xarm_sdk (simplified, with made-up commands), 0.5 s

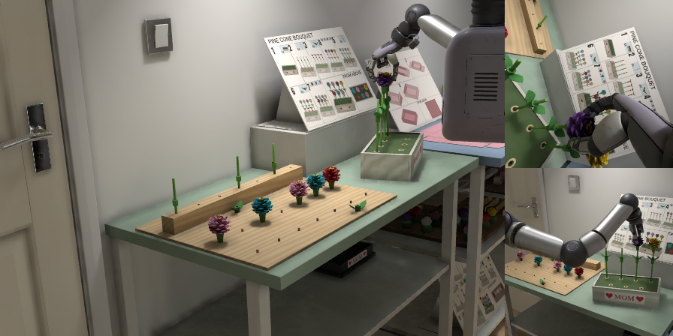R 360 -587 1023, 0 -21 -98, 100 6 -1, 42, tips 12 11 104, 20 65 105, 5 66 105, -8 36 47. Base. Camera -15 1337 1311, 37 -89 -27, -93 -38 -5
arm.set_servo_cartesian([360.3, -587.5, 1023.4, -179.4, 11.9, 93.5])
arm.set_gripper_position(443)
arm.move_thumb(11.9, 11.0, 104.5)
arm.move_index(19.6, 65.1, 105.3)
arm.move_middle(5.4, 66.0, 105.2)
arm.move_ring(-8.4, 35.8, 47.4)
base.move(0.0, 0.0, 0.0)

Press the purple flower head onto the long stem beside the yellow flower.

arm.set_servo_cartesian([360.1, -588.6, 1012.9, -179.0, 11.6, 93.5])
arm.set_gripper_position(283)
arm.move_thumb(15.8, 44.0, 95.4)
arm.move_index(17.7, 48.4, 101.4)
arm.move_middle(5.4, 50.0, 101.0)
arm.move_ring(-8.3, 35.0, 48.1)
base.move(0.0, -0.1, 0.0)
